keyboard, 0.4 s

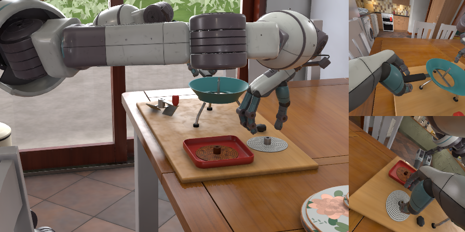R 247 549 1464, -1 100 0, -96 -1 -29, 56, tips 22 19 153, 34 96 154, 9 96 154. L 97 504 1847, 14 79 -60, -97 0 -24, 30, tips 21 -33 153, 30 -83 155, 6 -83 154. Camera 1406, 0 34 94, 100 -1 0

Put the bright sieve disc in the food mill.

R> d10 f10 w5 x1 L> x1
